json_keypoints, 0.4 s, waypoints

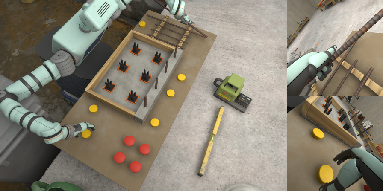R 438 -452 240, 1 0 -100, 50 87 0, 66, tips 12 0 105, 18 78 106, 3 78 106. L 592 369 302, -1 -9 -100, -21 -97 9, 0, tips 54 -81 66, 19 -38 47, 4 -38 46. Base. Camera 844 -593 1217, -22 41 -88, 88 48 0
{"right": {"points": [436.9, -452.2, 359.9, 416.2, -489.4, 239.8, 458.8, -414.8, 240.1], "thumb": [12.1, -0.4, 104.5], "index": [17.8, 78.1, 105.9], "middle": [3.0, 78.2, 105.5]}, "left": {"points": [593.7, 379.9, 421.1, 589.8, 358.9, 302.5, 594.1, 378.4, 300.7], "thumb": [53.9, -80.7, 66.4], "index": [18.8, -38.0, 47.1], "middle": [3.9, -38.2, 46.3]}, "base": [0.0, 0.0, 0.000]}

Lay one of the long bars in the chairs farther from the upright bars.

{"right": {"points": [436.5, -452.4, 360.0, 416.0, -489.6, 239.9, 458.4, -415.1, 240.2], "thumb": [12.2, -0.3, 104.5], "index": [17.7, 77.7, 105.8], "middle": [3.0, 77.6, 105.5]}, "left": {"points": [602.2, 286.8, 463.2, 591.2, 267.0, 344.9, 600.8, 284.4, 342.8], "thumb": [53.5, -80.8, 67.1], "index": [19.8, -39.4, 47.2], "middle": [3.9, -39.8, 44.7]}}
